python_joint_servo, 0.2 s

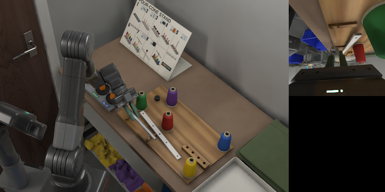R joints -3 45 103 -39 71 -26, 419 -162 80, -42 -62 -66, 83 -56 0, 14. Torso joints 418. Base. Camera -595 -490 1469, 63 18 -76, 28 -96 1
arm.servo_j([-0.059, 0.779, 1.806, -0.679, 1.242, -0.458])
arm.gripper.move(0.014)
torso.move(0.418)
base.move(0.000, 0.000, 0.000)

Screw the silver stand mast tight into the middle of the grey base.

arm.servo_j([-0.060, 0.660, 1.769, -0.565, 1.240, -0.570])
arm.gripper.move(0.000)
